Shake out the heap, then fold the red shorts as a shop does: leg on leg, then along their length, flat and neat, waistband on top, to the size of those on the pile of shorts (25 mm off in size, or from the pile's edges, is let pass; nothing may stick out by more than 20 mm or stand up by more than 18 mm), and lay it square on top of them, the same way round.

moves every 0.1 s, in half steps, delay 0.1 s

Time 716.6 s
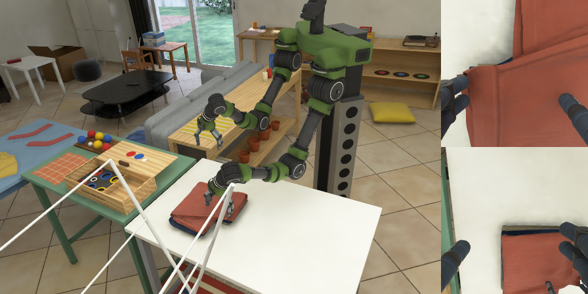C531 R466710603500600500592500462099t500441646i512557647m488558647e531705647 L475751531494600503416493554099t500559646i512443647m488442647e562724564

L501510502
hold
hold
hold
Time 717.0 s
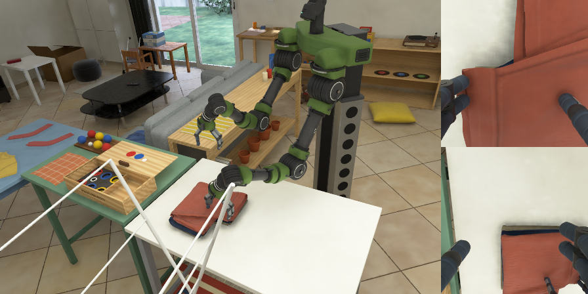C531 R466710603500600500592500462099t500441646i512557647m488558647e531705647 L475754531494600503416493554099t500559646i512442647m488442647e563724565

L502500504
L502502504
L502504504
L501506502
L501506502
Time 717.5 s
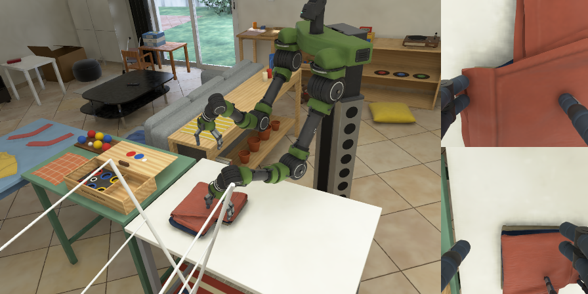C531 R466710603500600500592500462099t500441646i512557647m488558647e531705647 L475754531494600503416493554099t500559646i512442647m488442647e563724565

L501508502
L501508502
hold
L501506502
